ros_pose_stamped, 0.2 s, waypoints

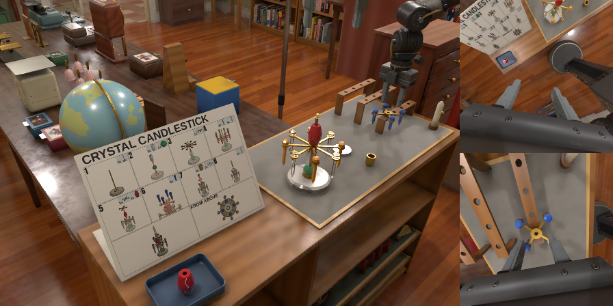R 491 -427 126, 0 0 -100, -99 16 0, 46. L 399 302 570, 0 0 -100, -82 -58 0, 62. Camera 132 850 728, 54 -63 -56, -76 -65 -1
right_pose: {position: {x: 0.4911, y: -0.4271, z: 0.1261}, orientation: {x: -0.646, y: 0.763, z: 0.001, w: 0.001}}
right_gripper: {position: 0.0462}
left_pose: {position: {x: 0.3993, y: 0.3019, z: 0.5699}, orientation: {x: 0.888, y: -0.461, z: 0.000, w: 0.002}}
left_gripper: {position: 0.0624}

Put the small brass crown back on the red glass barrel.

right_pose: {position: {x: 0.4902, y: -0.4268, z: 0.1110}, orientation: {x: -0.645, y: 0.765, z: 0.001, w: 0.001}}
left_pose: {position: {x: 0.3996, y: 0.3024, z: 0.5696}, orientation: {x: 0.888, y: -0.460, z: -0.001, w: 0.001}}
